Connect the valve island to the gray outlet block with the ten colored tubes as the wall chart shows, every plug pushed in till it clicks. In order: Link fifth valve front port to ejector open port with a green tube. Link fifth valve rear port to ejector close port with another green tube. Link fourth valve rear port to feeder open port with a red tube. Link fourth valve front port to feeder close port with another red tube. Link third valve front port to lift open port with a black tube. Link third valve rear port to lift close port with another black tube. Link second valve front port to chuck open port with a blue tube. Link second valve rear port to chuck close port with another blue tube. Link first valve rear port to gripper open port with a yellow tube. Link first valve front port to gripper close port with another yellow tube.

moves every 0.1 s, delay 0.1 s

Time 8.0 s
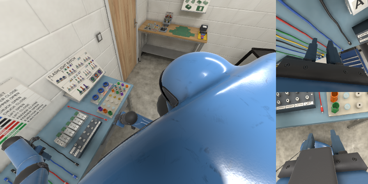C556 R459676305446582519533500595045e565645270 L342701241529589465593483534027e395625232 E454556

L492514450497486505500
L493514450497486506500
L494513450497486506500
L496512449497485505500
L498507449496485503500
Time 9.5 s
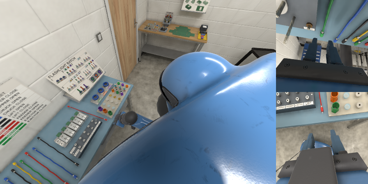C556 R459676305446582519533500595045e565645270 L353703168556580478537500593027e394629194 E454556

L504502498
hold
hold
hold
L511510496500502500500
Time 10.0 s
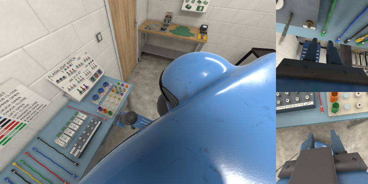C556 R459676305446582519533500595045e565645270 L355705167558579478536500593027e395630193 E454556

L520520492500503500500
L517521493500502500500
L507517496
L502512499500501500500
L500508500
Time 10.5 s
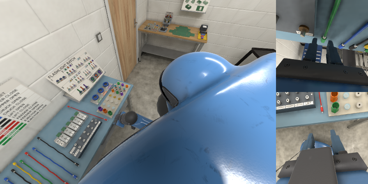C556 R459676305446582519533500595045e565645270 L362714164557579476539500592027e399633193 E454556

hold
hold
hold
L501500500500500501473
hold
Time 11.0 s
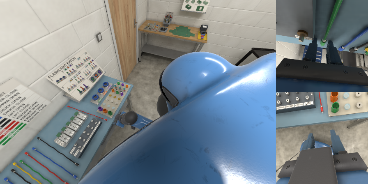C556 R459676305446582519533500595045e565645270 L362715164557579476539500592027e398632192 E454556

hold
hold
hold
hold
hold
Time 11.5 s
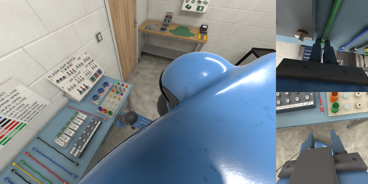C556 R459676305446582519533500595045e565645270 L362715164556579476539500592013e399633192 E454556

hold
L500494500
L499488500
L498486500500501501500
L498487499500503502500
L498492498500505504500
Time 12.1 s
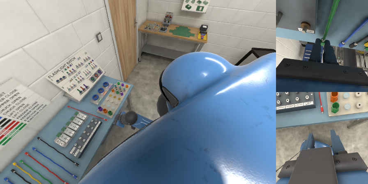C556 R459676305446582519533500595045e565645270 L361710164555580475540501592013e402635193 E454556

L496496497499506505500
L496499497499507506500
L496500497500508506500
L496497497499508506500
L497491497499508507500
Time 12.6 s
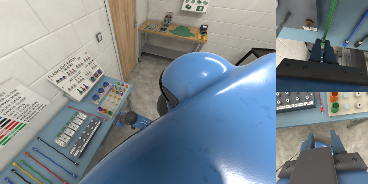C556 R459676305446582519533500595045e565645270 L359709163544584469550505586013e410641195 E454556

L498488497498510508500
L498487496497513510500
L497487495497514510500
L496487494496514510500
L495487494495514510500
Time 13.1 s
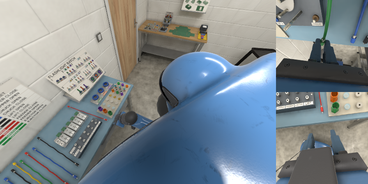C556 R459676305446582519533500595045e565645270 L357702160518589458567520571013e424647198 E454556

L495486494495515510500
L494483495494515510500
L493480495494514510500
L492477496494514509500
L492474496493514509500
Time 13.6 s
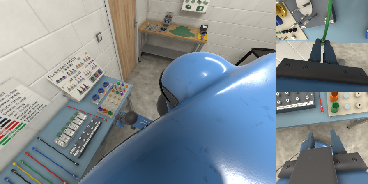C556 R459676305446582519533500595045e565645270 L354692157488584448578540547013e438651201 E454556

L491470496493514510500
L489466496493514510500
L487463497494512509500
L485461497496510509500
L483460497499508509500
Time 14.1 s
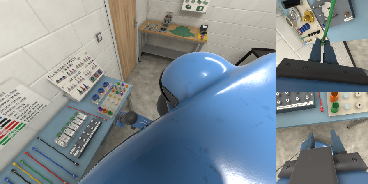C556 R459676305446582519533500595045e565645270 L347674156460573444578559521013e446653202 E454556

L481460497501507508500
L480460498502507507500
L479461501503507507500
L479460503505507506500
L479459506507507506500
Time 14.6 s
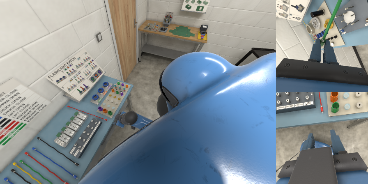C556 R459676305446582519533500595045e565645270 L337652155443568454571569513013e439652200 E454556

L478460510508508505500
L478461515510510504500
L479462522511512504500
L482465528511512503500
L486469533511512501500
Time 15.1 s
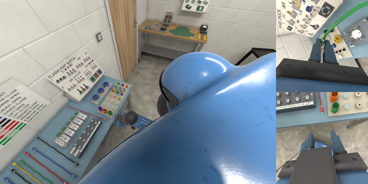C556 R459676305446582519533500595045e565645270 L325630164430568478567573513013e422646194 E454556

L489472537510513500500
L493477540509513500500
L496481544509513500500
L500485547509513500500
L503488551508513500500
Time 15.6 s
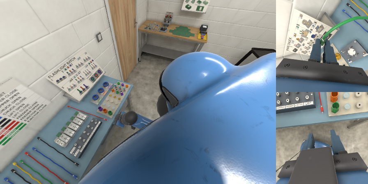C556 R459676305446582519533500595045e565645270 L320617186428569507570571509013e410640192 E454556

L507493554507512500500
L509496555507512500500
L513498555507511500500
L516500554507510500500
L518501553507510500500
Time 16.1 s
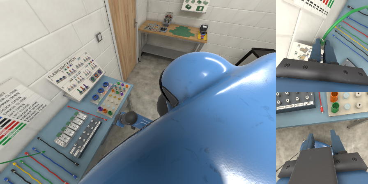C556 R459676305446582519533500595045e565645270 L325614216433567532571571503013e409641199 E454556

L520501552507510499500
L523501551506510498500
L526501549506510498500
L528501548506509498500
L529501547506509497500
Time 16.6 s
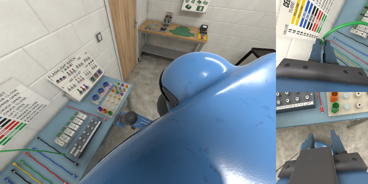C556 R459676305446582519533500595045e565645270 L338614245442563551573569498013e415644208 E454556

L532501546505510497500
L534500545505510496500
L535500543505509495500
L536500542504509495500
L538500541504510496500
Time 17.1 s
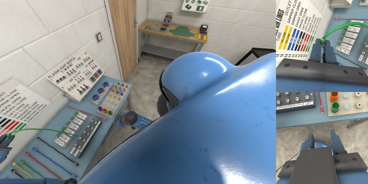C556 R459676305446582519533500595045e565645270 L356615270457562566576564491013e422646215 E454556

L539500539504510495500
L540500538503509495500
L541499537503509495500
L542499537503509495500
L542500536503509494500
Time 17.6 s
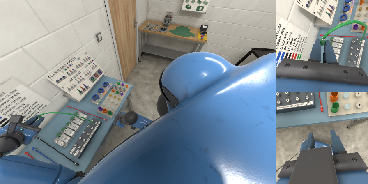C556 R459676305446582519533500595045e565645270 L379615292474560576579558481013e428647222 E454556

L543501534503509494500
L542501532504509495500
L539500528503508495500
L535500523502507496500
L529500519502506497500
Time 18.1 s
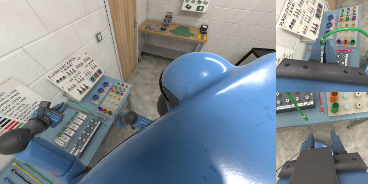C556 R459676305446582519533500595045e565645270 L401615309492558581581551471013e434648227 E454556

L525501515502505496500
L524500514502504497500
L524500514502504497500
L522501513502504497500
L518501511502503498500
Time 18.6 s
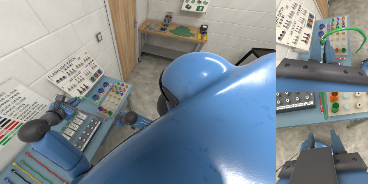C556 R459676305446582519533500595045e565645270 L416616318503555583581548465013e438648229 E454556

L510500507
L503500502
hold
hold
hold
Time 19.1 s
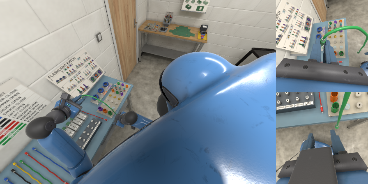C556 R459676305446582519533500595045e565645270 L419616321505554584581547465013e440648229 E454556

hold
hold
hold
hold
hold
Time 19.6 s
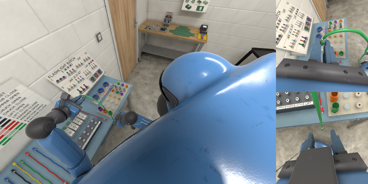C556 R459676305446582519533500595045e565645270 L419616320505554584581547465013e440648229 E454556

B501505500
B504518501
B507533503
B509544504
B510549504
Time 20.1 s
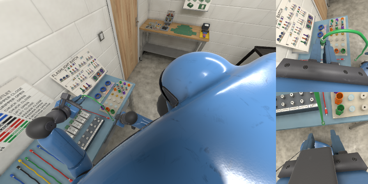C556 R458676304445582518533501595045e565645269 L419616320505555584580548464013e439648229 E454556

B510548504
B508540504
B505527502
B502511501
hold
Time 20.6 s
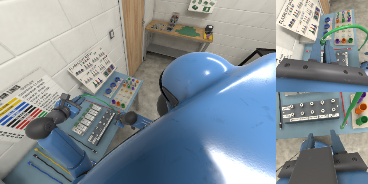C556 R460676306447582519533499595045e568645272 L420616321506554584581547465013e443648232 E454556

hold
hold
hold
hold
hold
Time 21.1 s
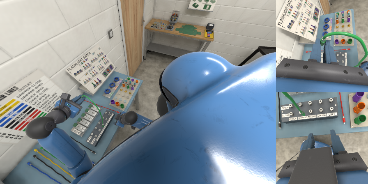C556 R459676305446582519533500595045e564645269 L419616320505554584581547464013e439648229 E454556

L501499500
hold
hold
hold
hold
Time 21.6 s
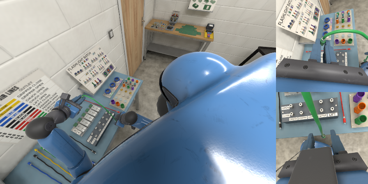C556 R459676305446582519533500595045e564645269 L419616320505554584581547465013e439648229 E454556

hold
hold
hold
hold
hold
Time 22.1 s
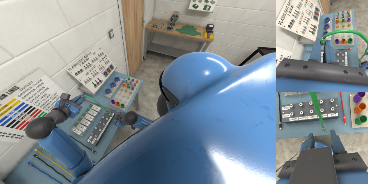C556 R459676305446582519533500595045e565645270 L419616321505554584581547465013e440648230 E454556

hold
hold
hold
hold
hold
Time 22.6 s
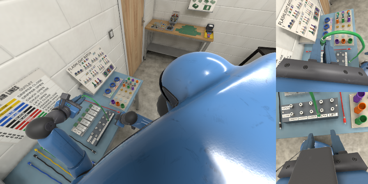C556 R459676305446582519533500595045e565645270 L419616321505554584581547465013e440648230 E454556

hold
hold
hold
hold
hold
